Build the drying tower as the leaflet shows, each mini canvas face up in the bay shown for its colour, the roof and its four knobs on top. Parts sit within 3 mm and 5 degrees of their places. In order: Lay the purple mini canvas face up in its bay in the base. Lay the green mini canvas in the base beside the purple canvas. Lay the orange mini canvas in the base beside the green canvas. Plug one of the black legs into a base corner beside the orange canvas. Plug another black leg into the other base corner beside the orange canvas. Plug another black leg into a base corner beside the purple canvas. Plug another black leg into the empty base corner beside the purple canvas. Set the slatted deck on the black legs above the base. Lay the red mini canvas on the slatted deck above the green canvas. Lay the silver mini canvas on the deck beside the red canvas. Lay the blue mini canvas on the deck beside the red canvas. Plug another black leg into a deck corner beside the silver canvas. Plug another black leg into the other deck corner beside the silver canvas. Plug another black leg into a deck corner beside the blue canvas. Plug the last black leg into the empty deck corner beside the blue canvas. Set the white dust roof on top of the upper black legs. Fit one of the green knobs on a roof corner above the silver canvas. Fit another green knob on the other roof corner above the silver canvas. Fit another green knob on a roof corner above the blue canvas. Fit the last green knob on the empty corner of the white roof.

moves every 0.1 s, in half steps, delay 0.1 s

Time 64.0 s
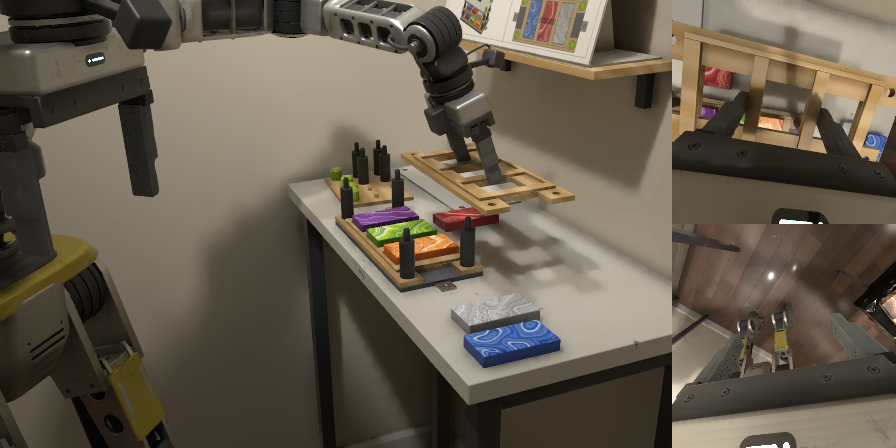C521 R454546371500600500463500407110e401502325 L547582503533594511529500404085e481524547

L405512538
L409528537501498502500
L420536531
L448536520501498502500
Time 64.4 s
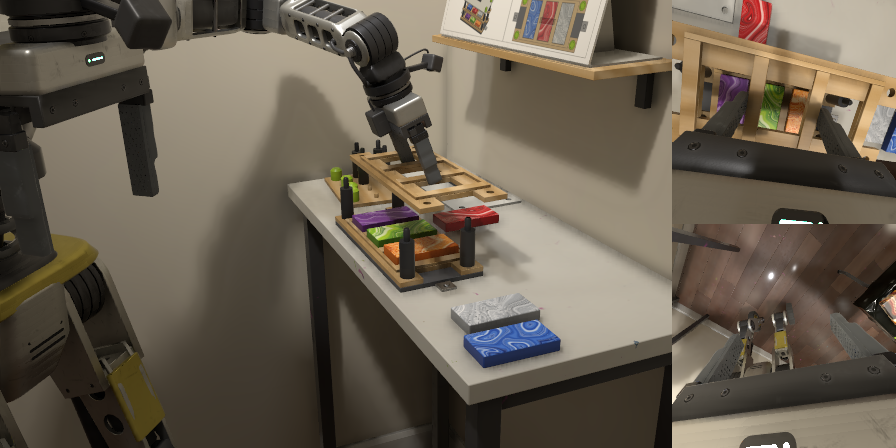C521 R454546372500600500463500407110e401502325 L527586511533594511531500405085e466523560

L476530510
L492516502
hold
L500500500
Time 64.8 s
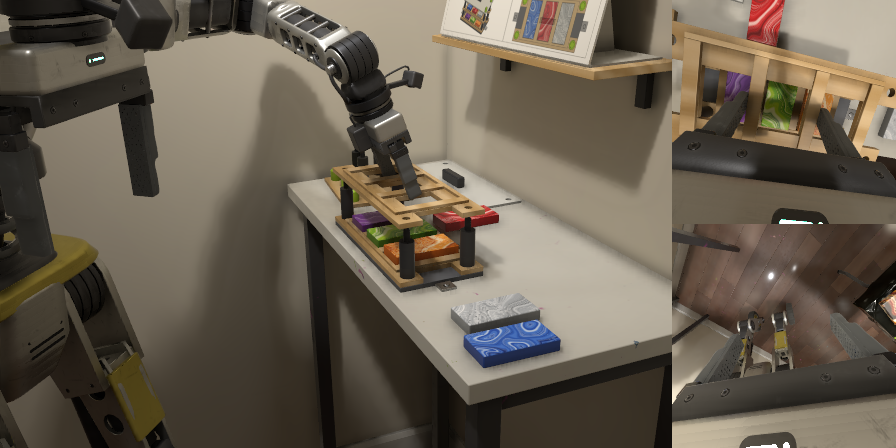C521 R454546372500600500463500407110e401502325 L522591513532594511532500405085e461523563

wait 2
L500504500
L501508502498500501500
L501510502
L500510500
